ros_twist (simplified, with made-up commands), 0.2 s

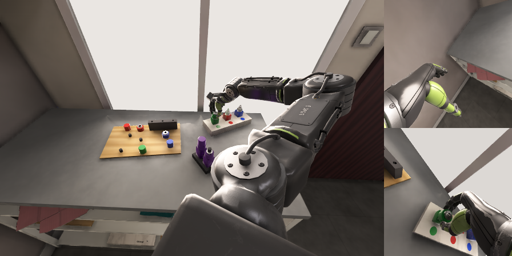R 254 -715 95, -1 -1 -100, 75 -66 0, 29, tips 15 24 124, 24 68 125, 6 68 125, -10 43 55, -22 42 51. L 580 111 232, 0 0 -100, -100 0 0, 96, tips 15 12 123, 21 -106 124, 4 -106 125, -13 -107 122, -28 -104 102. Base. Head -63 41. Camera 60 -77 574, 35 -67 -66, -89 -46 0

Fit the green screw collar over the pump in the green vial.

right_twist: {linear: {x: 0.001, y: 0.000, z: -0.005}, angular: {x: -0.01, y: -0.01, z: -1.34}}
right_gripper: {position: 0.014}
right_thumb: {thumb_x: 0.000, thumb_y: 0.000, thumb_z: 0.000}
right_index: {index_x: 0.000, index_y: 0.000, index_z: 0.000}
right_middle: {middle_x: 0.000, middle_y: 0.000, middle_z: 0.000}
right_ring: {ring_x: 0.000, ring_y: 0.000, ring_z: 0.000}
right_little: {little_x: 0.000, little_y: 0.000, little_z: 0.000}
left_twist: {linear: {x: 0.000, y: 0.000, z: 0.000}, angular: {x: 0.00, y: 0.00, z: 0.00}}
left_gripper: {position: 0.096}
left_thumb: {thumb_x: 0.000, thumb_y: 0.000, thumb_z: 0.000}
left_index: {index_x: 0.000, index_y: 0.000, index_z: 0.000}
left_middle: {middle_x: 0.000, middle_y: 0.000, middle_z: 0.000}
left_ring: {ring_x: 0.000, ring_y: 0.000, ring_z: 0.000}
left_little: {little_x: 0.000, little_y: 0.000, little_z: 0.000}
cmd_vel: {linear: {x: 0.000, y: 0.000}, angular: {z: 0.00}}
head: {pan: 0.00, tilt: 0.00}
